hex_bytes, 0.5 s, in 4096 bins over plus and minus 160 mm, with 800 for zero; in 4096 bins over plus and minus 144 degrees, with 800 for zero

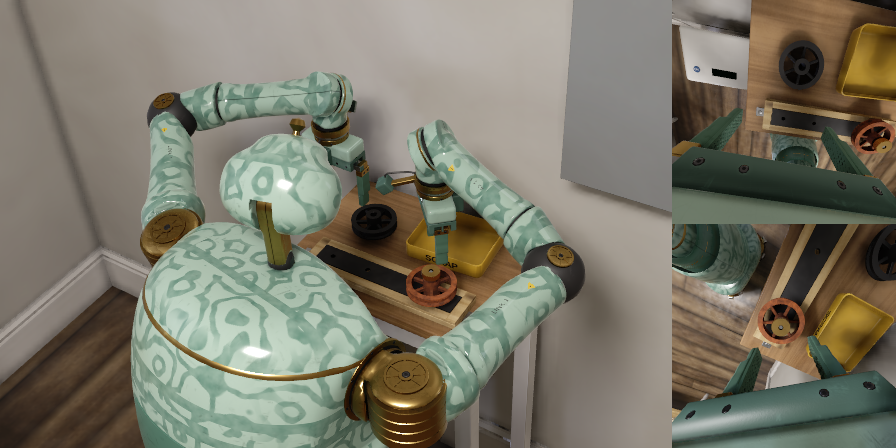R 73 1149 1273, 0 100 0, -12 0 99, 65. L -100 1142 1439, 0 100 -1, 80 -1 -61, 110. Base. Camera 1294, -6 65 76, 100 9 0

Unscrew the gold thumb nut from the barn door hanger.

84A82C8197FF7FBB287DA800800800800800800000800800800
